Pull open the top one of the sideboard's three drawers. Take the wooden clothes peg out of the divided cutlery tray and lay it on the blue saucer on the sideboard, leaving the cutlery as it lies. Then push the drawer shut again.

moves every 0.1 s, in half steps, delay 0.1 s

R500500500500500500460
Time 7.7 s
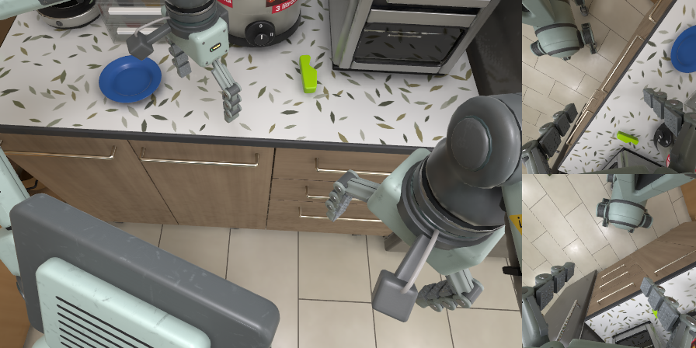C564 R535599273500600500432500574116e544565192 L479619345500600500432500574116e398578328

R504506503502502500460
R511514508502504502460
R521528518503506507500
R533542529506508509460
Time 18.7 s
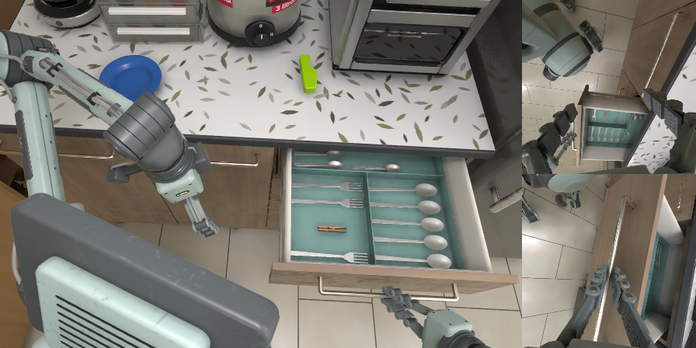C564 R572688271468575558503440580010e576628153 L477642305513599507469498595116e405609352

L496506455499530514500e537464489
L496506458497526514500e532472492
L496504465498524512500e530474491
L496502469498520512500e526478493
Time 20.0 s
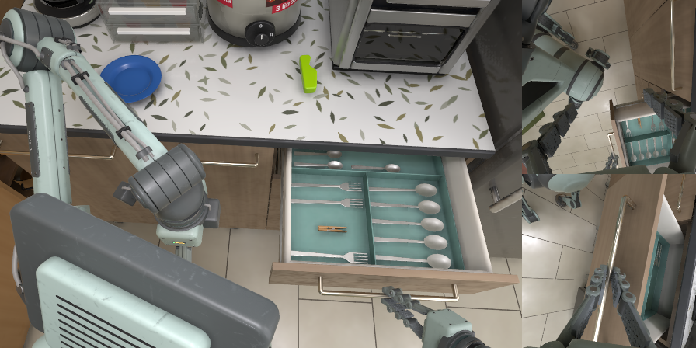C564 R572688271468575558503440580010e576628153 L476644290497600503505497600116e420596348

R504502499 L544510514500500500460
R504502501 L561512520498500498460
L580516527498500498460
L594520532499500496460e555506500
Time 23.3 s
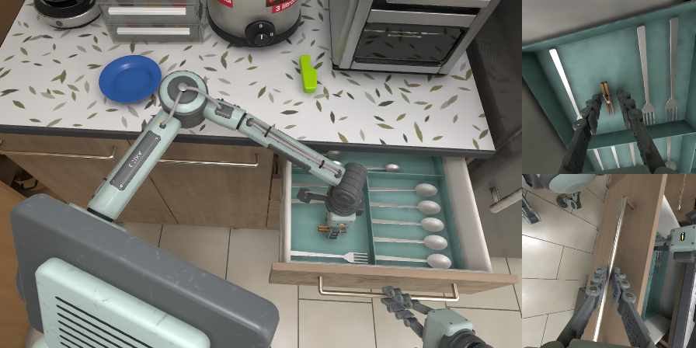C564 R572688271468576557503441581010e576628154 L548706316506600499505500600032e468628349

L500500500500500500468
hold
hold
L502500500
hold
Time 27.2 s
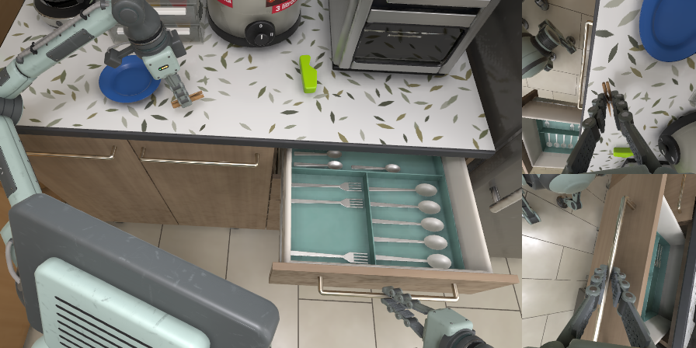C564 R572688271467576557503441581010e576628154 L458649370516599506460500592011e379630346

L407508560502490500500
L407508560502490500500
L408508558502490500500
L412508555502492500500
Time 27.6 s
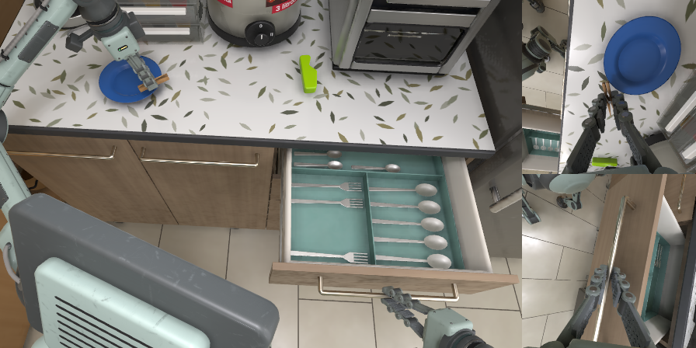C564 R572688271467576557503441581010e576628154 L438651383516598508454501589011e370637340

L421508550502492500500
L442506538502494500500
L465502524502496500500
L485500514
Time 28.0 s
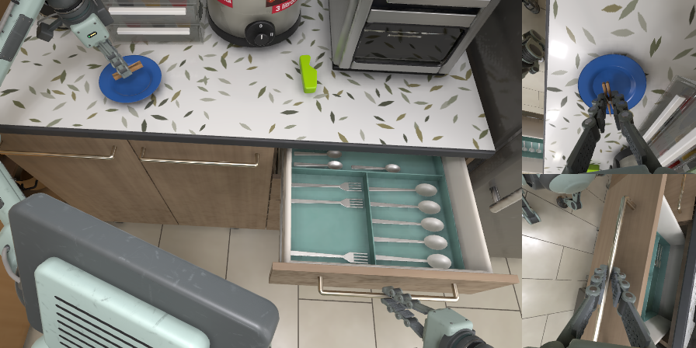C564 R572688271467576557503441581010e576628154 L422653392517598509450501586011e365641335

hold
L502500500
hold
hold
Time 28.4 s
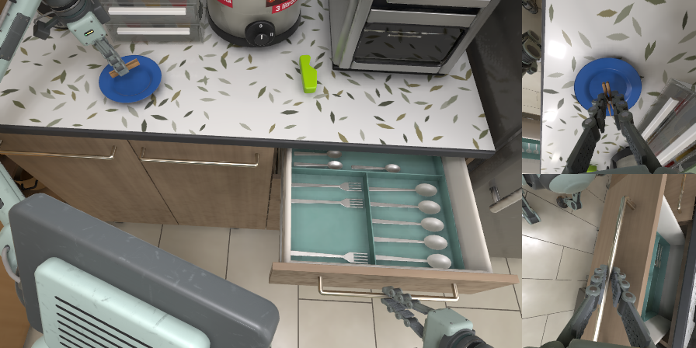C564 R572688271467576557503441581010e576628154 L421653393516598510449500586011e365641335

hold
hold
hold
L502500500
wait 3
L502508502497500504500
L504516503497500507500
L506528503493500513500
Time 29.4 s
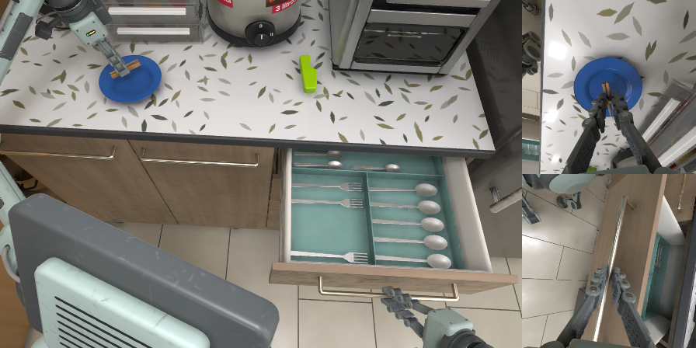C564 R572688271467576557503441581010e576628154 L421654393515599508449500586011e365641336

L506538503491500515500
L503534505494500509500
L502522502
L500512500
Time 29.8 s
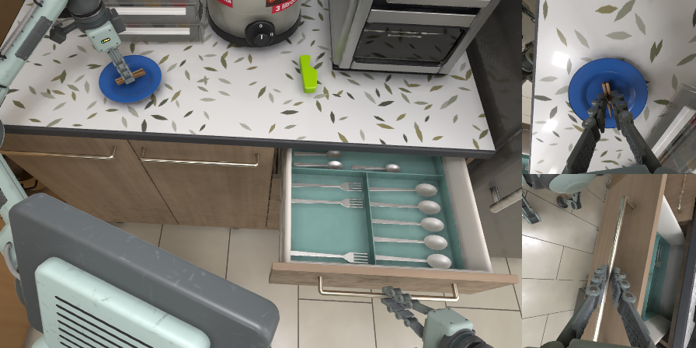C564 R572688271467576557503441581010e576628154 L422661394507600504449500586011e367640337

L500508500500500500519
hold
L502502500
hold
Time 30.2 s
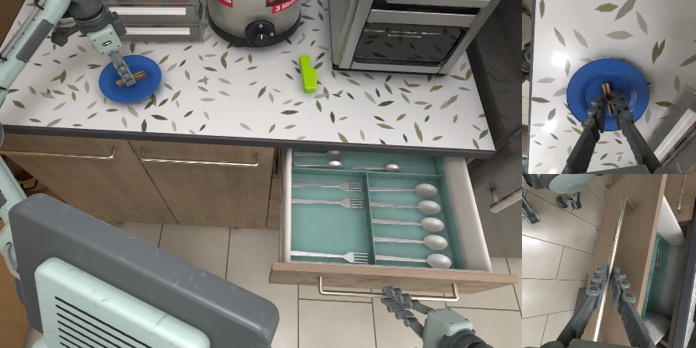C564 R572688271467576557503441581010e576628154 L422662394507600504449500586016e366640337

hold
hold
L500500500
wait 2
R504502509 L500492498500500498500
R505502519 L499480494503500494540
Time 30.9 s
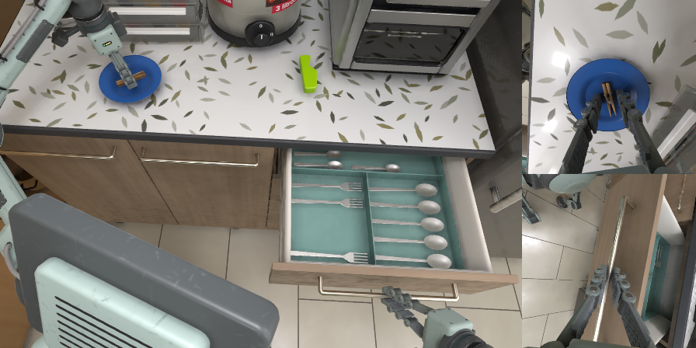C564 R572688271467576557503441581010e576628154 L422662394507600504449500586030e366640337

R506502536 L500466488506500489500
R505502550 L502458480508500487500
R504502554 L502454470506500489500
R505502552 L503456464504500491500
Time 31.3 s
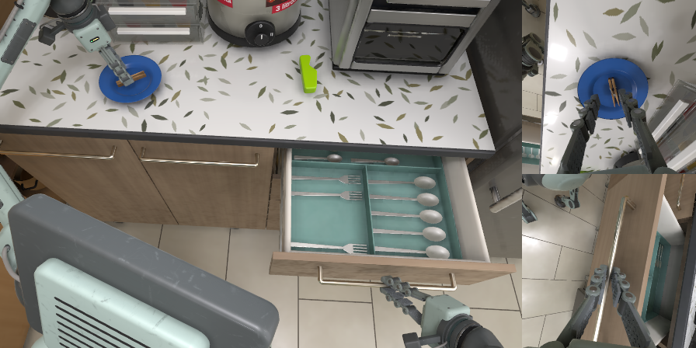C564 R572688278467576556503442581010e579626160 L422654390515598509449500586043e364641335

R505502552e511494527 L503458460503500493500e481486480
R505502562e515484562 L503456454503500493500e476474475
R506500578e516476578 L507450440503500493500e475470471
R506500589 L506454444503500494500e480476474
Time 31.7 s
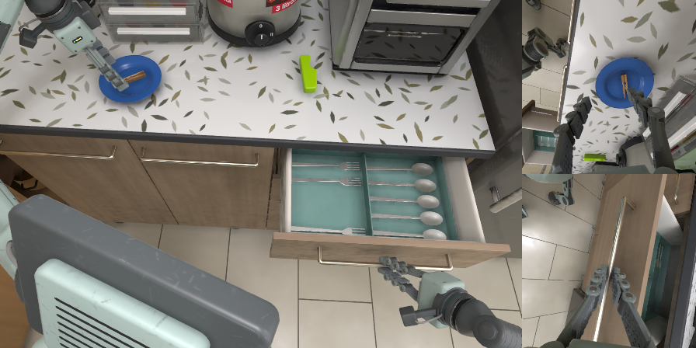C564 R573688289467576556503442581010e582624170 L423644380521597513449500586070e361640331

R505500591 L505470462501500496500e488486486
R505500591 L501486482e495494493
R505500591 L501496496
R505498591
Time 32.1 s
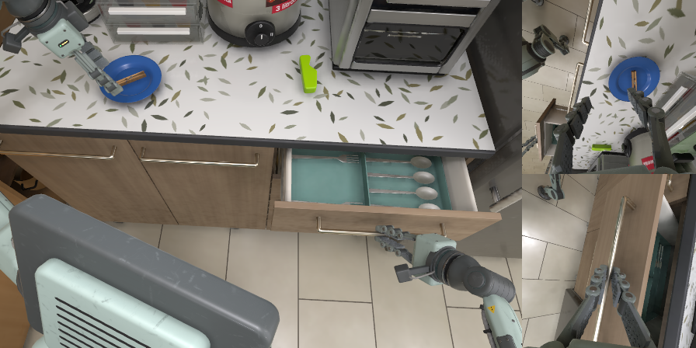C564 R573688307467576556503442581010e584621188 L423638373523596514449500586070e358636327

R505498591
R505498591
R505498591 L500502502500500498500
R505498591
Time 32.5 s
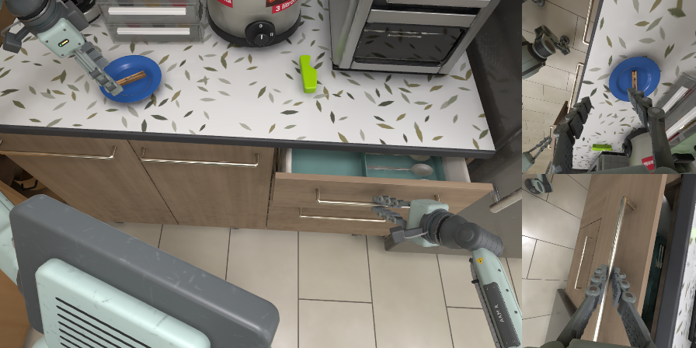C564 R574688324467576555503442581010e584623206 L424638373523596514449500586070e358636328

R506496589e480506584
R504496574
R504496554
R503496537 L500500500
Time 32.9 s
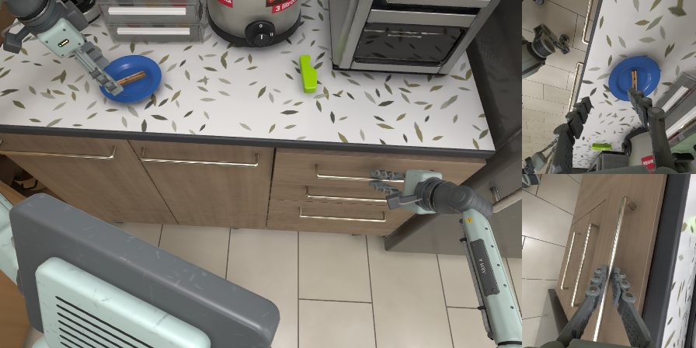C564 R575688340467576555503442581010e580625223 L424638373524596514449500586070e357636327

R503496529
R501496525
R503496519
R502496521
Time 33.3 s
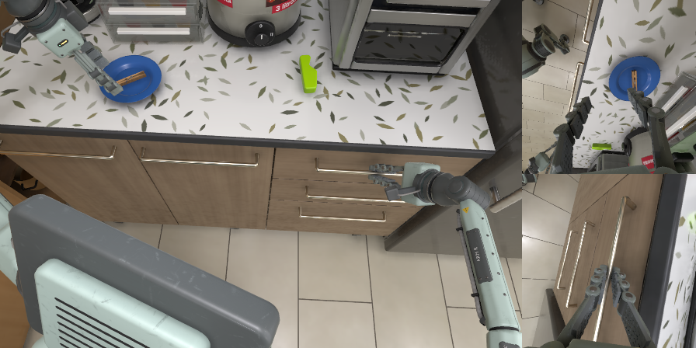C564 R575688343467577555503443582010e579626227 L424638373524596514449500586070e358636327

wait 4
L499504504
hold
L499504504
hold
hold
R503496519
R502498511
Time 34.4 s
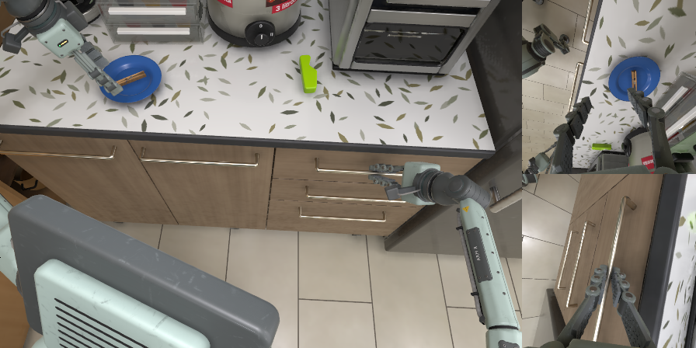C564 R575688343467577555503443582010e578626228 L423638373524596514449500586070e357636327

R502498502504502499514
R500498500
hold
hold
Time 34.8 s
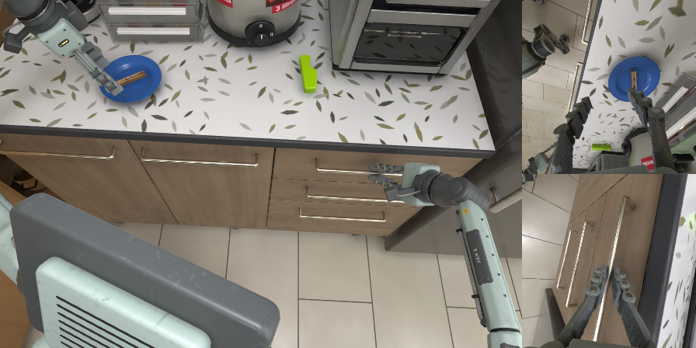C564 R575688343467576556503442581010e579626227 L423639373524596514449500586070e357636327

hold
hold
hold
R503496494
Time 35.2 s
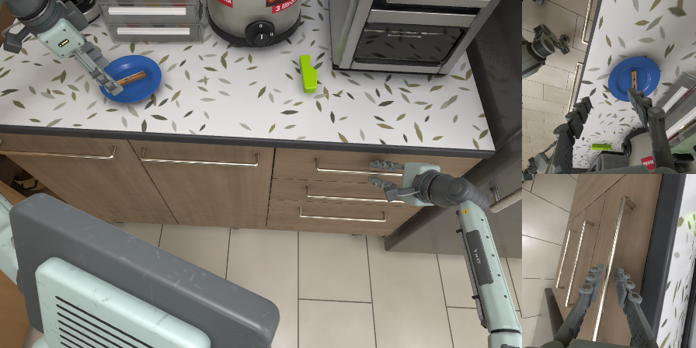C564 R575687343468576556503441581024e579626226 L423639373524596514449500586070e357636327

R506488489
R510476481
R513466472
R521452453
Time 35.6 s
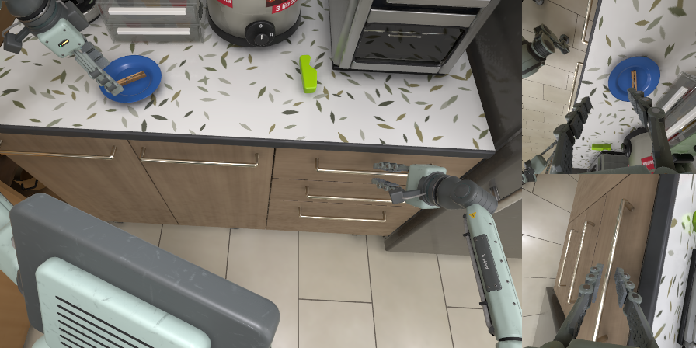C564 R577684340468576557503441581024e580625224 L423639373524596514449500586070e357636327

R522444437500500500531
R522446437e508468436
R518456446
R511470461
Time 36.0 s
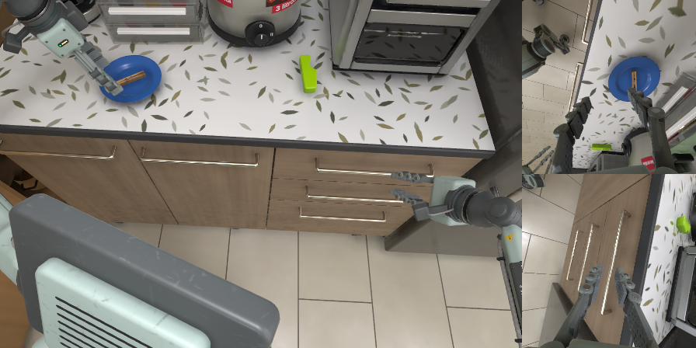C564 R581672327468576557504441581024e582619211 L423639373524596514449500586070e357636327

R507482475
R504490489
hold
hold
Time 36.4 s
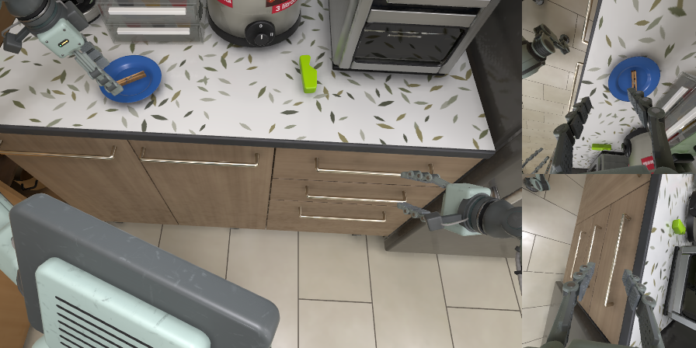C564 R583668323468576557503441581055e582616205 L423639373524596514449500586070e357636327

hold
hold
hold
hold
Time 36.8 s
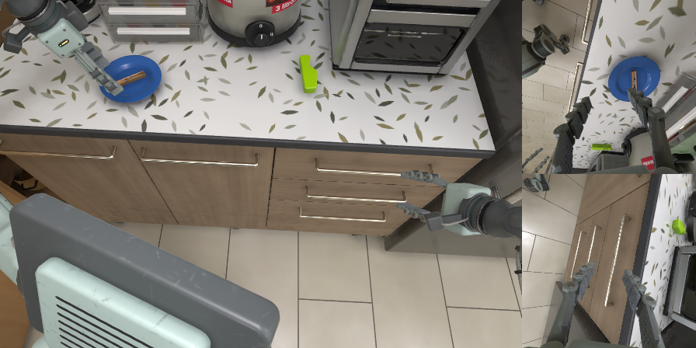C564 R583668323468576557503441581055e582616205 L423639373524596514449500586070e357636327

hold
hold
hold
hold
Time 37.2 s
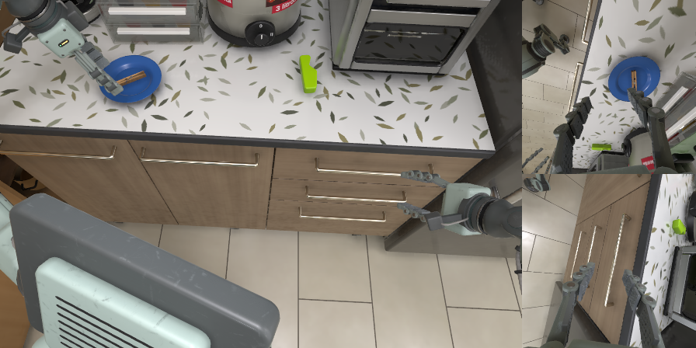C564 R583669323468576557503441581055e582616205 L423639373524596514449500586070e357636327

done
